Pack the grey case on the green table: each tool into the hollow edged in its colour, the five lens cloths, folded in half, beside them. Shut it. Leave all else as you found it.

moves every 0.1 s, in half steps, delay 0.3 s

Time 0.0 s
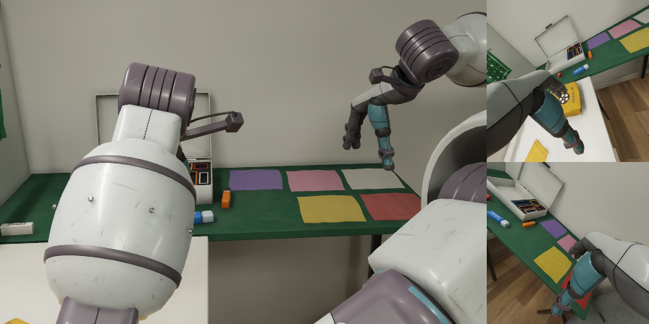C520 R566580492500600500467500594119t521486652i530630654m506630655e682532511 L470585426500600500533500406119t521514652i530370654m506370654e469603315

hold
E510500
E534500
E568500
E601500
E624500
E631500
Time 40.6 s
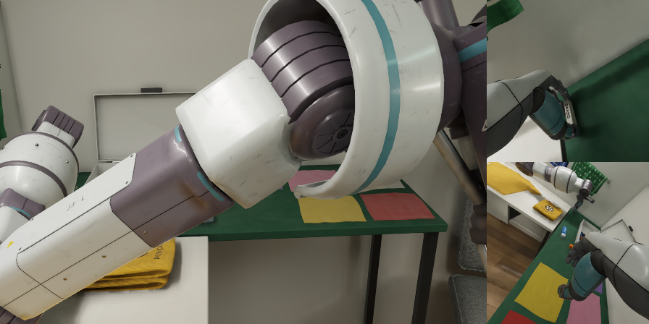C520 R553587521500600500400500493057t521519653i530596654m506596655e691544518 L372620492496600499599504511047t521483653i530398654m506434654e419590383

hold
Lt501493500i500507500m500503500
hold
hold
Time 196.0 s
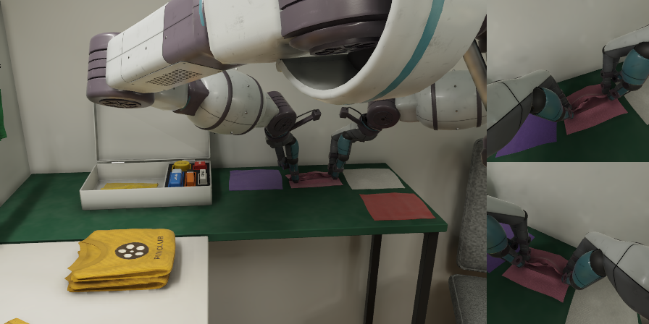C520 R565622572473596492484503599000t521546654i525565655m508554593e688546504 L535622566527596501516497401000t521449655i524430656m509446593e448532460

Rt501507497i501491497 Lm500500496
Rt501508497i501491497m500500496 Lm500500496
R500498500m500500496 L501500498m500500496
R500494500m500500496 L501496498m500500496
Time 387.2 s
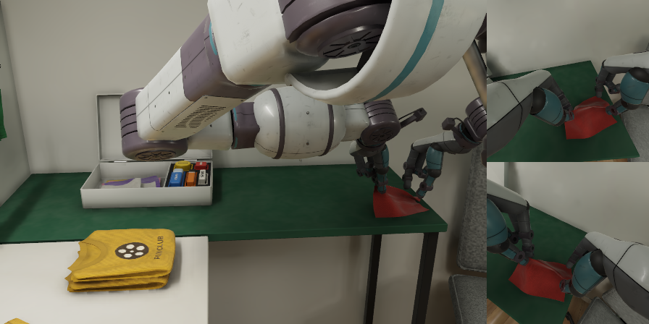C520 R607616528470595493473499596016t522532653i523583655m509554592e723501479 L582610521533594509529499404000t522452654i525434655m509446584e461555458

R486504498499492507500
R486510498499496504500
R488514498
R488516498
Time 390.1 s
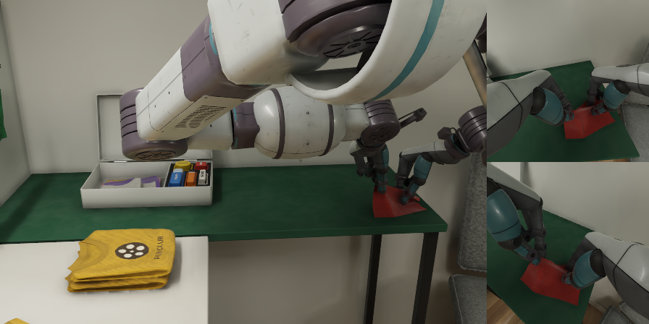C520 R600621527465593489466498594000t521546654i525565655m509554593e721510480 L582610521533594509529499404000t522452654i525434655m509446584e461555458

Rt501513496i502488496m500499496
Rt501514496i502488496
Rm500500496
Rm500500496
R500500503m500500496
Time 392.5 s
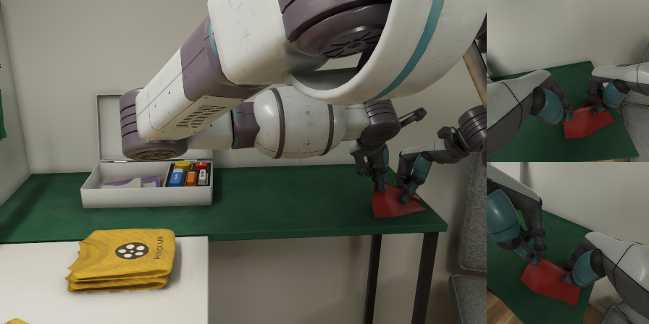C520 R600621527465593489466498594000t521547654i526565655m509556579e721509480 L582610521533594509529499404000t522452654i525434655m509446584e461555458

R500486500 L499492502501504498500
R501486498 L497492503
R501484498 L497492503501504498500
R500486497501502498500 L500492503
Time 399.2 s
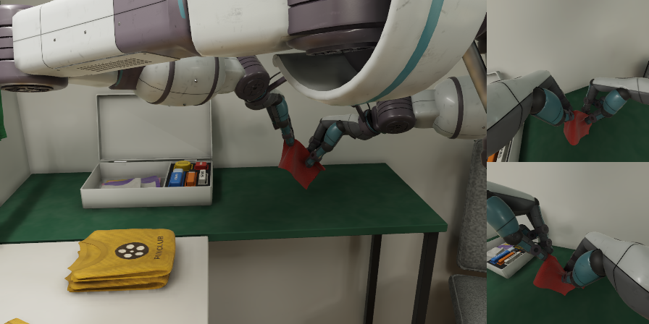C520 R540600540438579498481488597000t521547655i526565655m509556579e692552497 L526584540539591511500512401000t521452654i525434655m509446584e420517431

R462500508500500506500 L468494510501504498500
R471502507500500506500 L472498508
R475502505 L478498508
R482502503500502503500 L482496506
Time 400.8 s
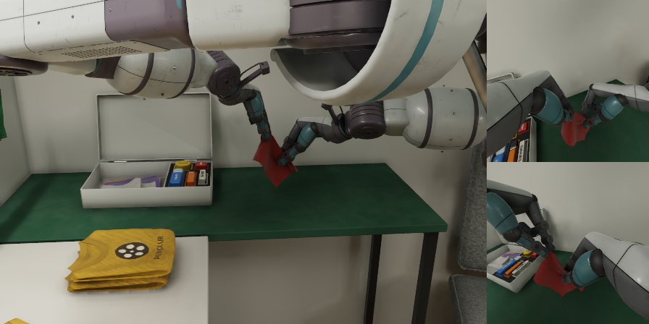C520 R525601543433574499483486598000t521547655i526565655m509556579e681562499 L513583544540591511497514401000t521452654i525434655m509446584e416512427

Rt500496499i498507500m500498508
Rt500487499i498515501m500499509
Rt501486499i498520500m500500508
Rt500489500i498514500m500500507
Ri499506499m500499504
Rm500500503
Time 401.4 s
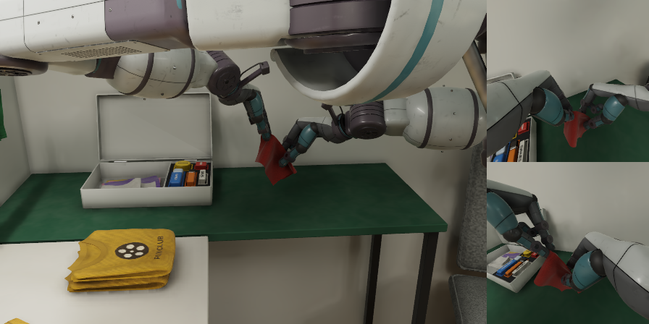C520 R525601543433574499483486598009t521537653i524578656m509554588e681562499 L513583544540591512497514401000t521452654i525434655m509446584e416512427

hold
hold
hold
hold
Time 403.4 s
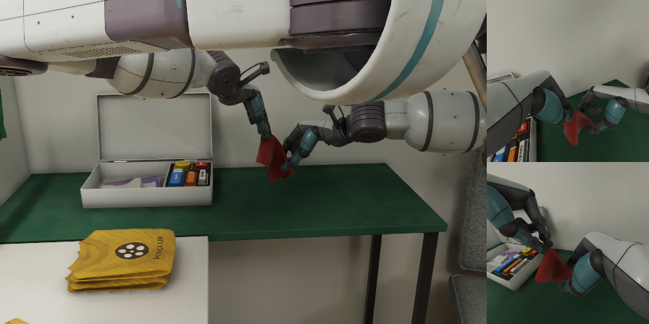C520 R526604543433574499483486598017t521532654i523584655m509554593e681563498 L513583544540591511497514401000t521452654i525434655m509446584e416512427

R503504500
hold
hold
hold
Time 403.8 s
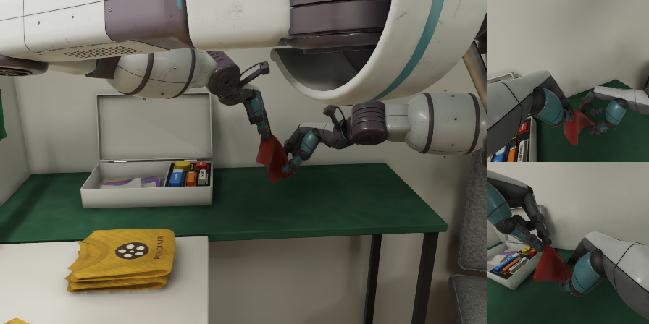C520 R527605543433574499483486598017t521532654i523584655m509554593e682563497 L513583544540591512497514401000t521452654i525434655m509446584e416512427

Rt500505500i500497500
R500502503t500507500i501495500
R502502504
Rt500505500i501495500
R503500503t500505500i500495500
Rt500505500i500495500
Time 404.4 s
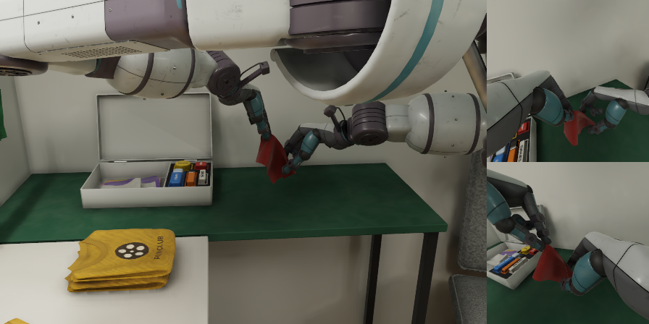C520 R527605543433574499483486598009t521538654i523580655m509554593e682563497 L513583544540591511497514401000t521452654i525434655m509446584e416512427

Rt500505500i500495500
Rt500505500i501495500
Rt500505500i501495500
Rt500505500i501495500
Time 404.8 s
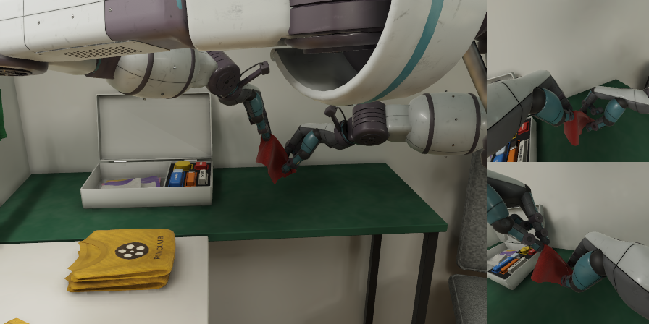C520 R527605543433574499483486598000t522543654i524574655m509554593e682563497 L513583544540591512497514401000t521452654i525434655m509446584e416512427

Rt500505499i501495500
Rt499506500i500495500
Ri501494499
Rt500507499i501493498
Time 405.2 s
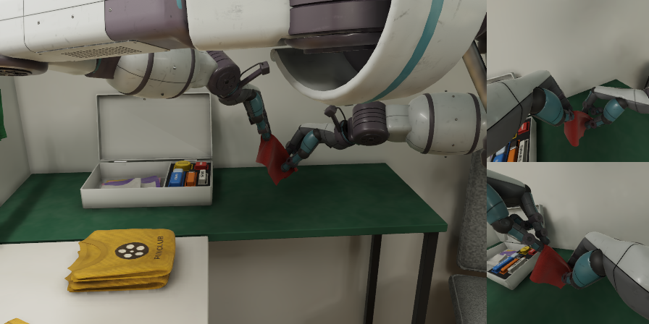C520 R527605543433574499483486598000t522548654i525569655m509554593e682563497 L513583544540591511497514401000t521452654i525434655m509446584e416512427

Rt501506498
Rt501510497i501490497m500500497
Rt501512496i502487496m500499496
hold
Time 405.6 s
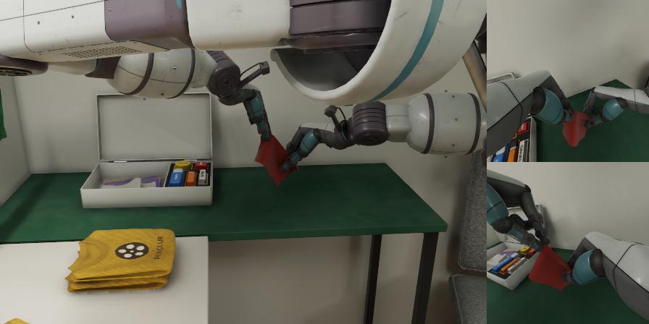C520 R527605543433574499483486598000t521549654i525569656m509554593e682563497 L513583544540591511497514401000t521452654i525434655m509446584e416512427

Rm500500496
Rm500500496
Rm500500496
Rm500500496
Rm500500496
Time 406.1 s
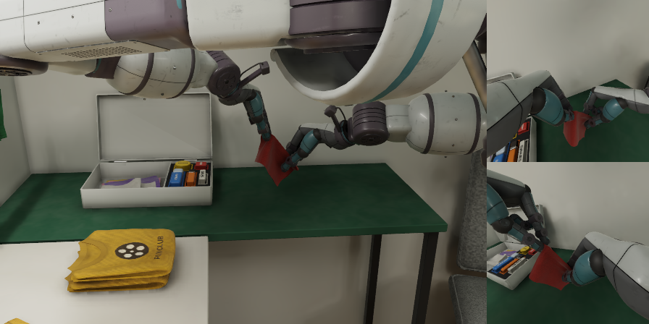C520 R527605543433574499483486598000t521549654i525568656m509554587e682563497 L513583544540591511497514401000t521452654i525434655m509446584e416512427

Rm500500496
Rm500500497
R502498501m500501497 L499500502502502501500
R499496502501500498500 L497500500
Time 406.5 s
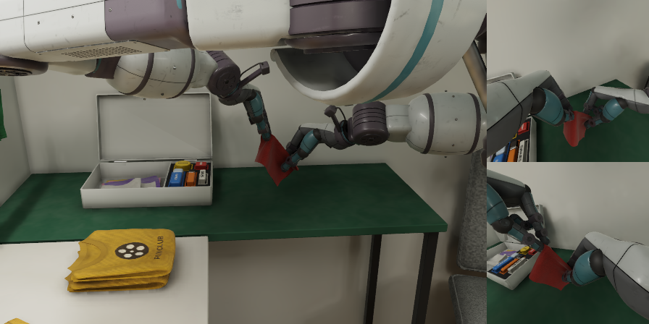C520 R527605543433574499483486598000t521549654i525568656m509554582e682563497 L513583544540591511497514401000t521452654i525434655m509446584e416512427

R499494502501500496500m500502499 L494498500
R497492500501500496500m500501499e495490512 L493498499
R497488500502502494500 L489498501
R497488500502502494500 L489498501502498501500
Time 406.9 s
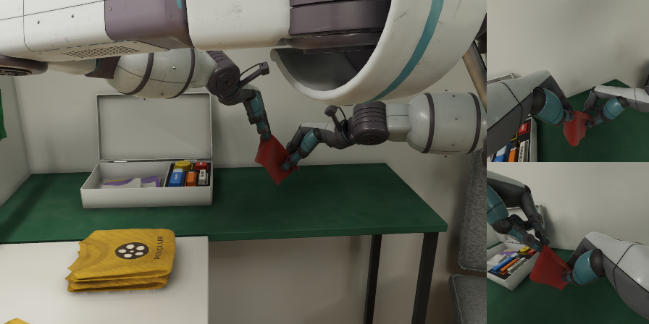C520 R527605544434575499483486597000t521549654i525568656m509555579e682563497 L513583544539591512496514401000t521452654i525434655m509446584e416512426

R496488499502500491500 L486498501
R494484500502500491500 L486498501502500501500
R492482501505502491500 L483500501502500501500
R492486501503502490500 L480500502502500501500
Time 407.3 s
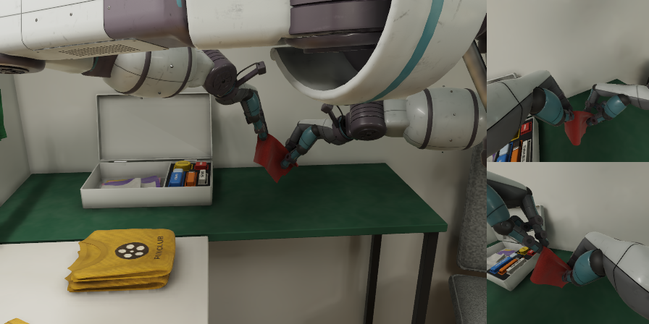C520 R527602544438578501483485597000t521549654i525568656m509556578e680561500 L510582544539591513497515401000t521452654i525434655m509446584e416511425

R492486501503502490500 L480500502502500501500
R490482502504502493500 L480498502503500503500
R489486501502500491500 L480502502e496492492
R489486501502500491500 L480502502e495492493
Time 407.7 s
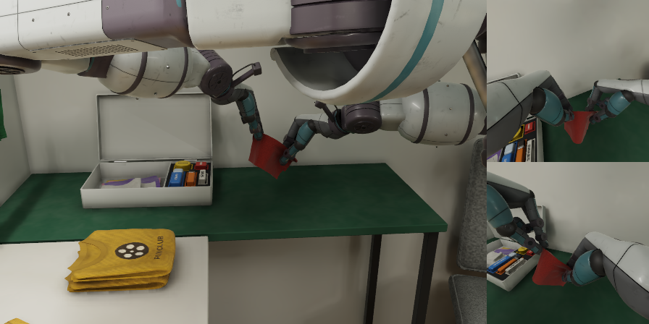C520 R526600544442582503483484597000t521549654i525568656m509556578e677561503 L507582544538591513497516401000t521452654i525434655m509446584e415510423

R486486501503502490500 L479500503502500501500e497492495
R486492498503502490500 L479506500502500501500e495498491
R483482501505502491500 L477500502e495496488
R486486501504502493500 L476504501502500501500e496496489
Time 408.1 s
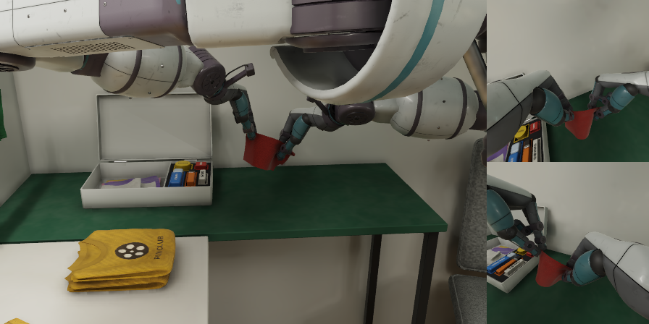C520 R524597544448585506483483597000t521549654i525568656m509556578e672561505 L502583545537592515497517402000t521452654i525434655m509446584e414509422

R484488500502502491500 L476506501502500501500e495498491
R485488503503502490500 L476502503e495496491
R482490500503500490500 L476506501502498501500e495496491
R480486502505500491500 L475502502503498503500e496494489
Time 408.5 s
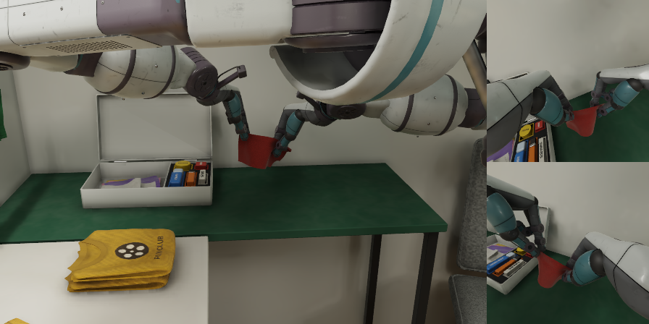C520 R521594545453588509483481597000t521549654i525568656m509556578e667562508 L497583545536592516496519402000t521453654i525435655m509446584e413508420

R482490500504502493500 L476504501e495496491
R484492500502502494500 L477506502502500501500
R487494500501502493500 L482508500
R487490503 L485500503
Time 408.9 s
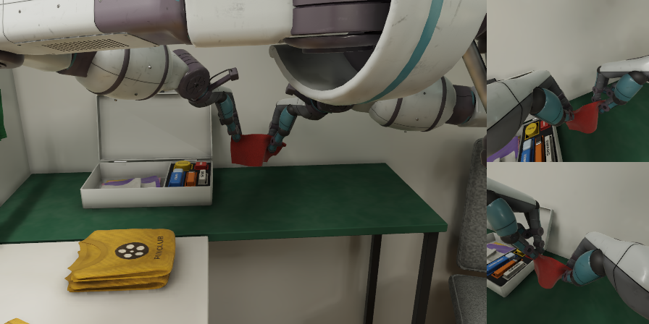C520 R517591545459590512483480596000t521549654i525568656m509556578e660562512 L492583546535592518497520402000t521453654i525435655m509446584e412507418

R489496501501500496500 L489500501502500501500
R494498500 L492502501
R497498500501500498500
hold
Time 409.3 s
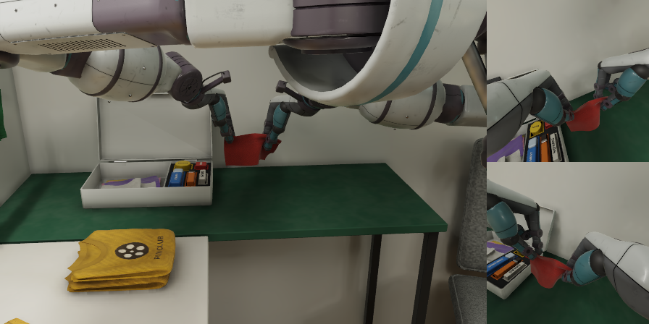C520 R515590545462592513483480596000t521549654i525568656m509556578e655563513 L489584546535592518497520402000t521453654i525435655m509446585e411507417

hold
hold
R490500502501500498500e491496505 L492500501
R479498503e477498509 L480500502
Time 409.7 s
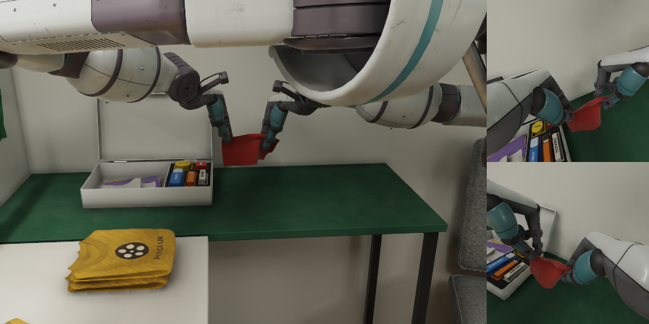C520 R515590545463592513483479596000t521549654i525568656m509556578e655563514 L488585546534592519497521402000t521453654i525435655m509446584e411507416

R463498503503500497500e457502511 L462498505503500500500
R452500504505500494500 L451502506504502501500
R444496508506500492500 L444498508504502501500
R441496508505500494500 L444498508504502501500
R442500506505500494500 L444500508504502501500
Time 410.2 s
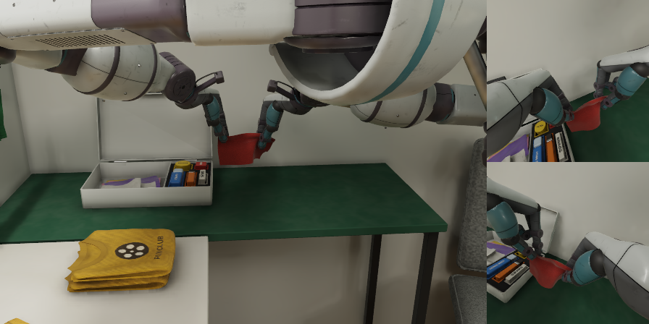C520 R510590546465593514482478596000t521549654i525568656m509556578e647563516 L483585546534592519497522402000t521453654i525435655m509446585e411504415

R442498506507500495500e432500513 L443498509
R441496505507500495500 L441496508503500503500e500462500
R441496508505502494500 L441498508503500503500e498482493
R441498508505502494500 L441500508504500501500e494508485
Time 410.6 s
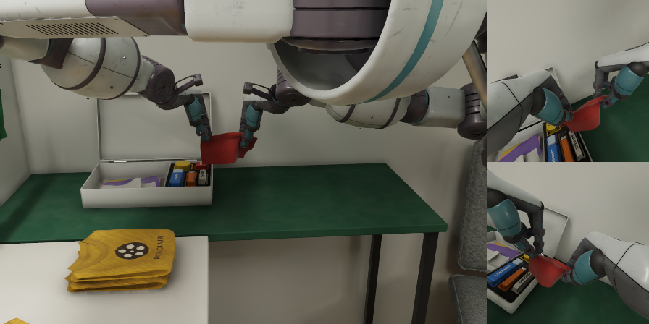C520 R498590548469593518481475595000t521549654i525568656m509556578e633564518 L472584548534592522495525403000t521453654i525435655m509446584e410497414

R440500507505500494500 L441502508504500501500e491536477
R441500508507500495500 L441502508504500501500e490554468
R441500508507500495500 L443500509506502502500e493558471
R441500508505500497500 L443500509
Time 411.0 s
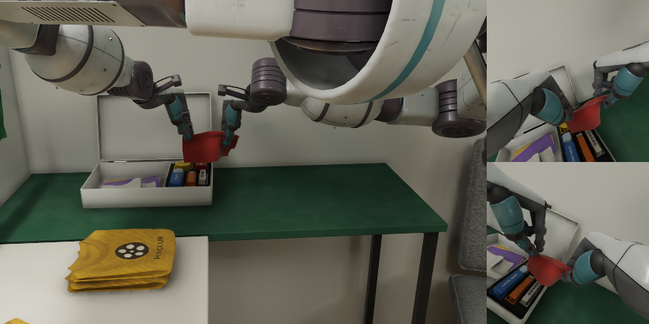C520 R484589550474594522480472594000t521549654i525568656m509556578e618564520 L458584550533591524494528404000t521453654i525435655m509446584e409498412

R442502506505500497500 L444504508504500501500
R444504508505502497500 L441506508504500501500
R441502508505502497500 L443506509504500501500
R441504508504500495500e439486495 L443506509504500501500
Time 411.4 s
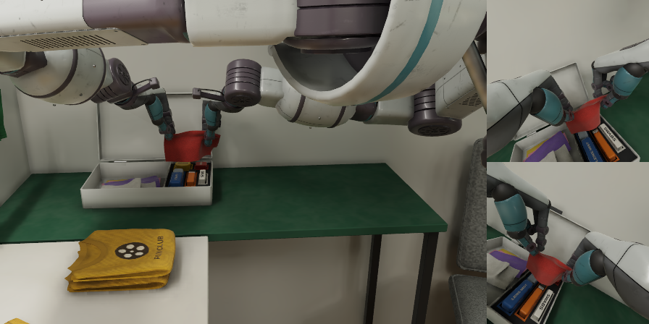C520 R473589551477594525480470593000t521549654i525568656m509556578e605563519 L448584552532591526493530405000t521453654i525435655m509446585e408509406

R443506509504500495500e440484494 L444506511
R445506509505502497500e441488492 L444508511504498501500
R444508508e441492487 L445510509
R442510506504500498500e441492487 L444510508503500503500t501491498i501508498
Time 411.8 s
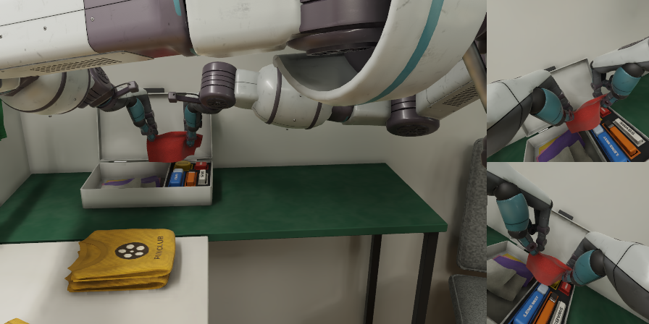C520 R462590553480594528479468592000t521549654i525568656m509556578e592561518 L435585553532590529493533406000t521453654i525435655m509446585e409517404

R441506508504500498500e439488485 L441504511504500501500t501492498i501507498
R444510508504502498500e439488483 L443510509
R443506509504502498500 L444510508503498503500t501492498i501509497m500500499
R444506508504500498500 L447504510t501491497i501510497m500500498
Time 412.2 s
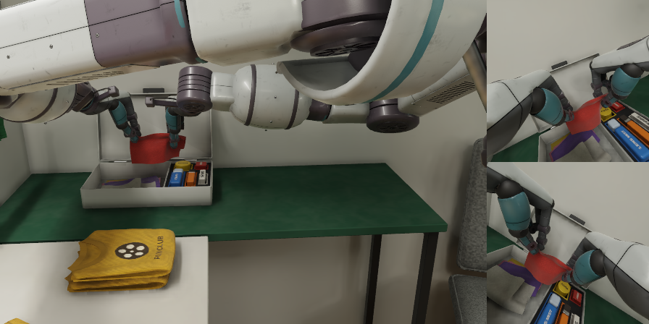C520 R450592555482593531479466592000t521549654i525568656m509556578e580559515 L424586555531590531493535406000t521452654i525434656m509446585e410523405

R451508506504500498500 L450512507503500503500t501490497i501511496m500499497
R462506505 L460506508503500500500t501493498i501509497
R472502505503500500500 L472504505t501492498m500500499
R486502504 L487500503t501493498m500500501
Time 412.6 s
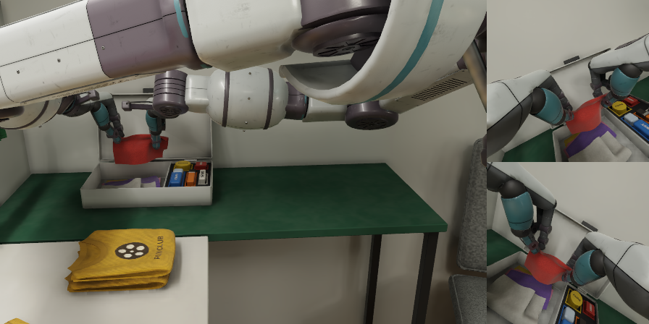C520 R437594557485593534479464591000t521549654i525568656m509556578e567556511 L411589557530590533493537407000t521452654i525434656m509445583e413528408

Lt501494498m500501502
R503500500500500500500 Li501509497
Lm500500502
hold
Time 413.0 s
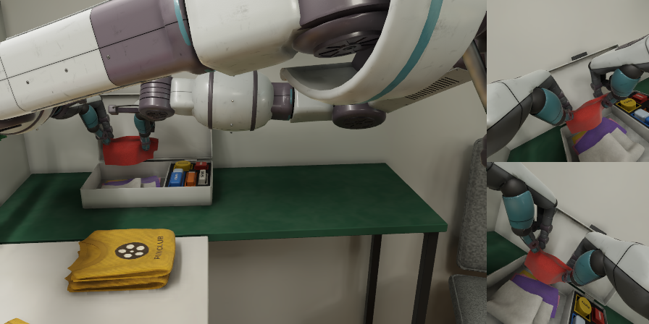C520 R433594558485593535479463590000t521549654i525568656m509556578e563555509 L407589558530589533493537407000t521451654i525433656m509445582e413529409

hold
hold
hold
hold
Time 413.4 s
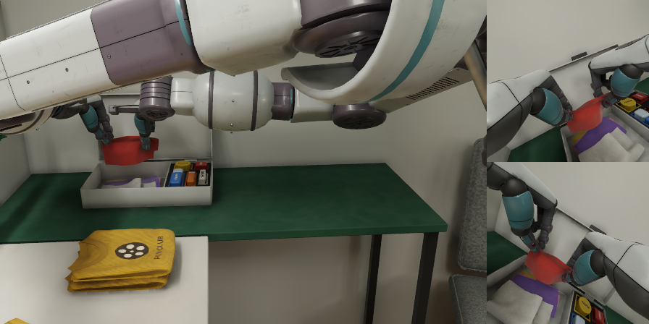C520 R433594558485593535479463590000t521549654i525568656m509556578e564555509 L407589558530589534493537407000t521451654i525433656m509445584e413529409

hold
R500504500 L499504502
R498508499 L499510502
R498514499 L502516501e502502504
R499516502 L501520498
R500520500 L501522498
R500520497 L501524498
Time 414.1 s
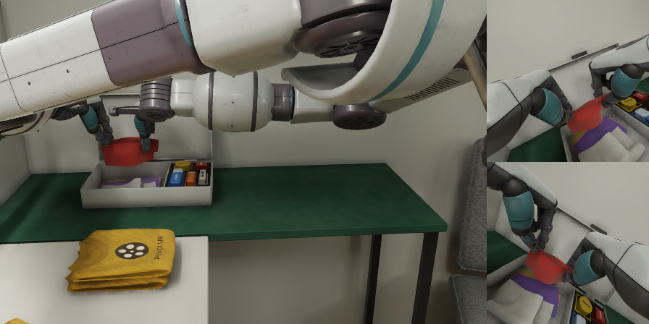C520 R433596558485593535479463590000t521549654i525568656m509556578e563556509 L407591558530589533493537407000t521451654i525433656m509445584e414530410

R500520494e498504499 L501524496
R500520494e498502499 L499522492
R501518493 L500520487
R502516488 L502518486
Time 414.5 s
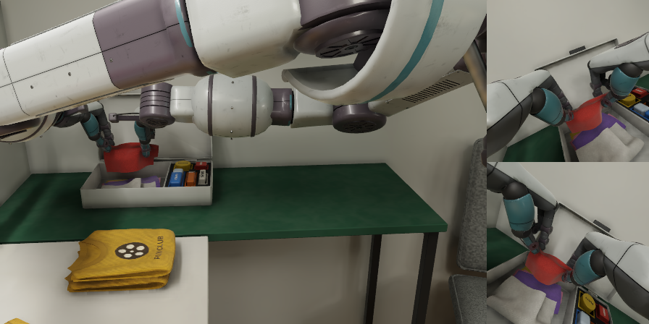C520 R433600557485593535479463591000t521549654i525568656m509556578e563557508 L408596558530589533493537407000t521451654i525433656m509445584e415532410

R502516486 L503520484
R502516486 L501518483
R500512487 L500516482
R500512487 L501516480
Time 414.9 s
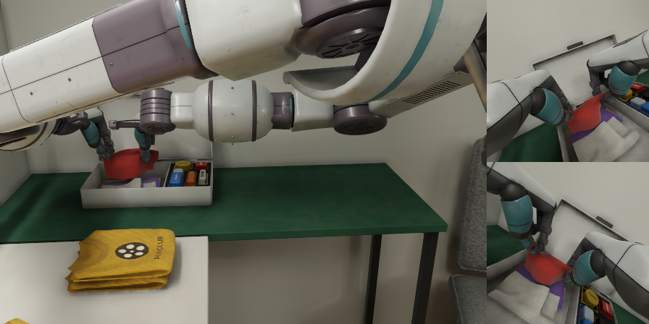C520 R433603555485593535479463590000t521549654i525568656m509556578e563559507 L408600555530589533493537407000t521451654i525433656m509445584e415535408

R502514486 L503518481
R500514484 L503516481
R502514486 L501518480
R502512486 L501518480
